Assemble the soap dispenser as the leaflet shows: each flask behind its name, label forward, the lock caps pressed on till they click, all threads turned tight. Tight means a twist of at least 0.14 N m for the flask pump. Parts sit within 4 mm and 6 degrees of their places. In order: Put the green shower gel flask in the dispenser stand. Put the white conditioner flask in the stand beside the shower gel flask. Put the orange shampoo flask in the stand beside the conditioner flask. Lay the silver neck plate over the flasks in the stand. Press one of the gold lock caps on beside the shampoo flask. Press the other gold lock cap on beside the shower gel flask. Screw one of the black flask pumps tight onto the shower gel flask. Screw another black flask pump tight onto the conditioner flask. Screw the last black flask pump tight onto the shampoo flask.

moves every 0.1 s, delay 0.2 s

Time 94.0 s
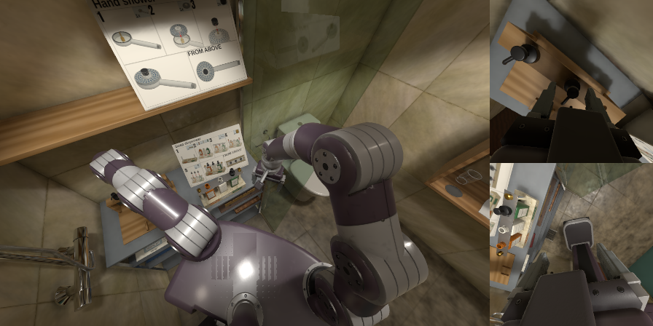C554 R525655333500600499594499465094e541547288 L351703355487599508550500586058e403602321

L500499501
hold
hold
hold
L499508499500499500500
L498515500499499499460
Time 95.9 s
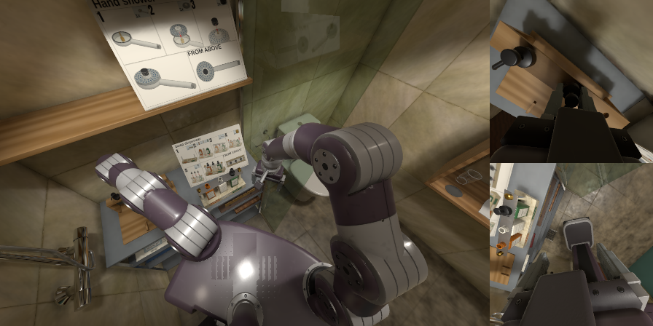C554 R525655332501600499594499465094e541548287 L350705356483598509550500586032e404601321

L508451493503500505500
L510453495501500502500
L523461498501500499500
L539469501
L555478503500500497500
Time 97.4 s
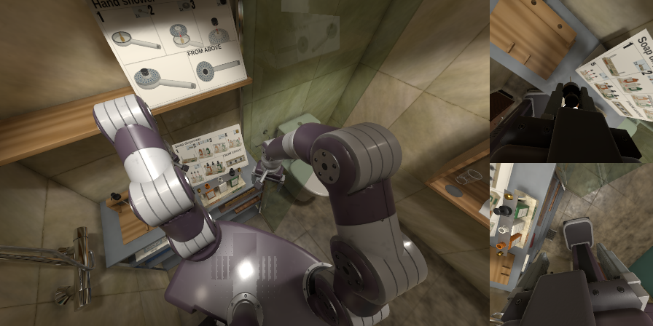C554 R524655333501600499594499465094e540548288 L421668359483596520550491586032e450552314

L572493507498500495500
L570497509495498496500
L563501511491497498500
L546508508490497500500
L527513505492497501500
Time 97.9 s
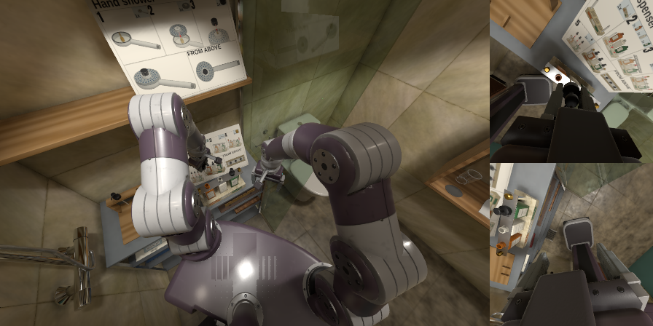C554 R524655333501600499594499465094e540548288 L453664363488598517548490587032e464551314

L511510501496498501500
L503503499
hold
hold
hold
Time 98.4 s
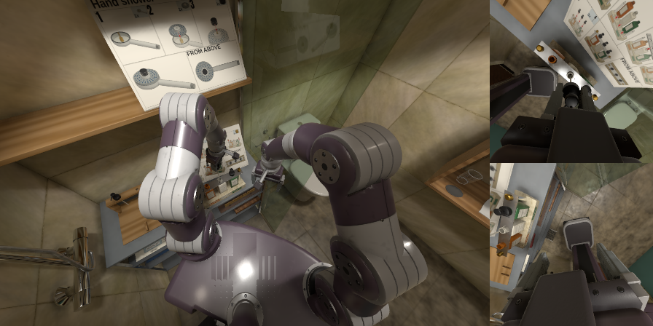C554 R524655332500600499594499465094e540548287 L466668365486599506544501590032e471555321

hold
L502499500
hold
hold
hold
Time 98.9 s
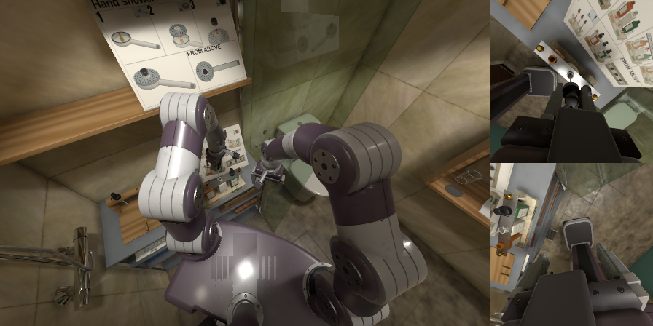C554 R524655333500600499594499465094e540548287 L466668365486599506544501590032e471555321

L500511497
L500526496501499500500
L500543497
L500552498
L501547498
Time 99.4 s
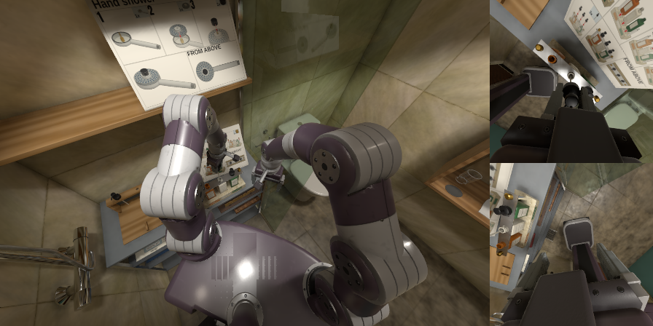C554 R524655333500600499594499465094e540548288 L466676365486599506544501590032e472562327

L501534498
L501517498
hold
hold
hold
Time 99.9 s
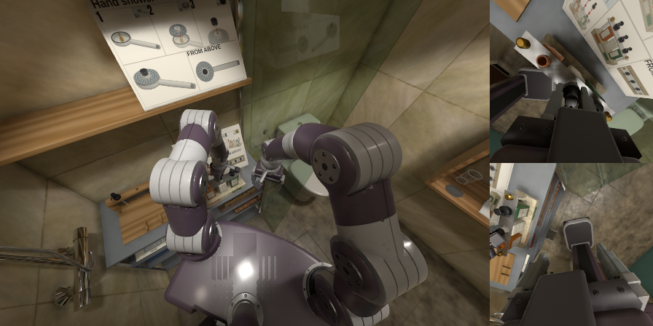C554 R524655332500600499594499465094e540547287 L466694364486599506544501590032e472574332

L500504500500500501500
L501508501
L501509500500499501500
L501507499
L500504498
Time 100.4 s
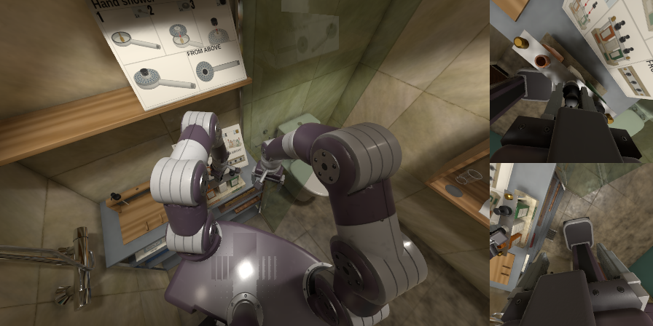C554 R524655333500600499594499465094e540548287 L466697365485599506543501590032e473577333

hold
hold
hold
L501500499500515500500
L501501499500530500500
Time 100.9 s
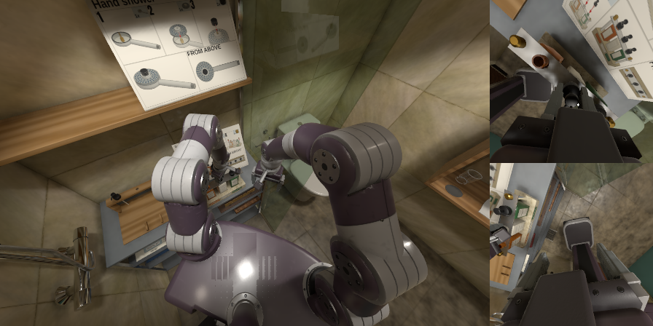C554 R524655333500600499594499465094e540548288 L466698365485599506543501590032e473578334

L500501498500542500500
L500501498500549500500
L500501498500553500500
L500501498500553501500
L500501498500553501500
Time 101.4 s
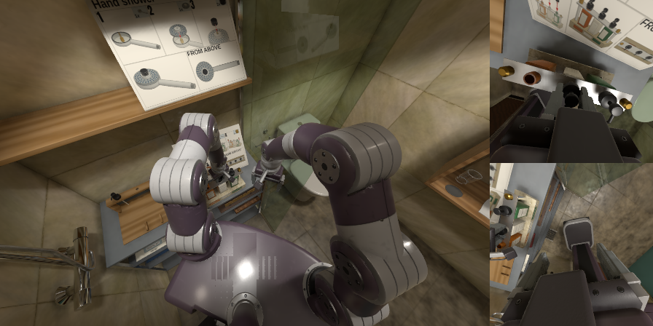C554 R524655333500600499594499465094e540548288 L466698365492599514589500545032e469576334

L500501498499553501500
L499501498499554501500
L499501498499554500500
L499501498500553500500e488502514
L500501498500553501500
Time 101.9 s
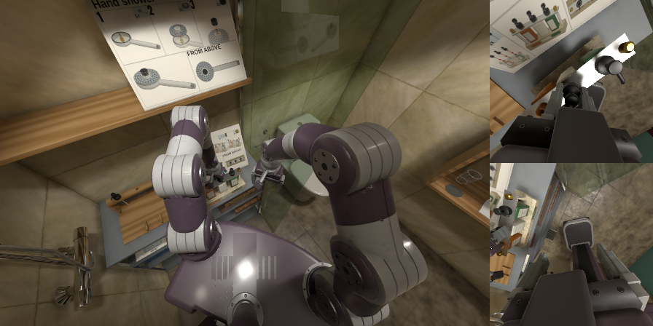C554 R524655333500600499594499465094e540548288 L466698365508599514588500452032e462574341

L500501498500553501500
L500501498500553501500
L500501498500553500500
L500501498500552500500
L500501498500544500500
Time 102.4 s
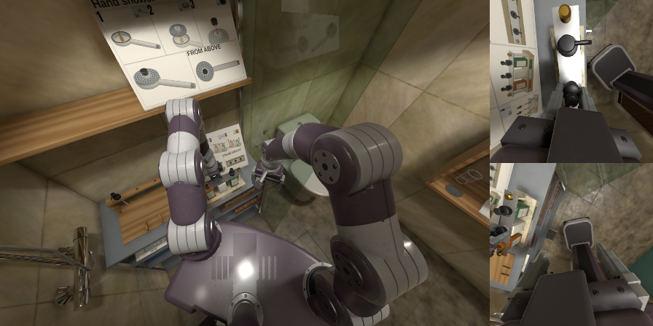C554 R524655333500600499594499465094e540547287 L466698365516599501510499400032e459575347

L500501498500533501500
L500501498500519501500
hold
hold
L500501498500500500513
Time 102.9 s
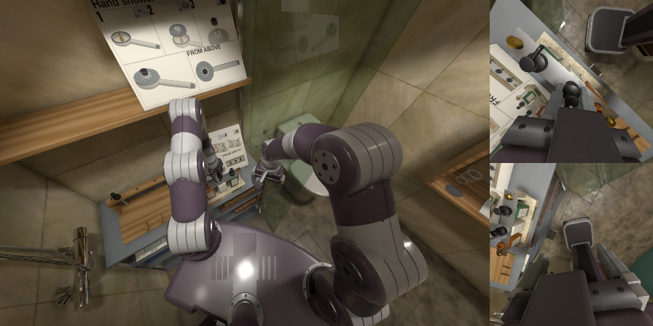C554 R524655332500600499594499465094e540547287 L466698365514599492453499412032e460576348

hold
hold
hold
L501497499500501501500
L501487499502500504500
